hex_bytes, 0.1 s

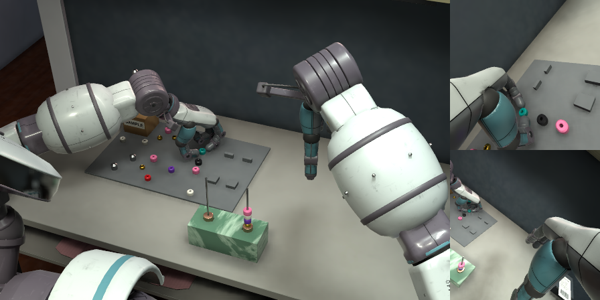R 151 765 991, 0 100 0, 26 0 96, 119, tips 21 -14 152, 30 130 154, 6 130 155. L -88 1066 1362, 2 100 1, -82 2 -57, 8, tips 24 -38 133, 26 -78 135, 9 -54 92. Base. Camera 1071, -2 61 79, 100 3 0

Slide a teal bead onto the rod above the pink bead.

8008008008008008000008008008008008008008008008008007FF805800800800FB7800800800800800800800800800800800800
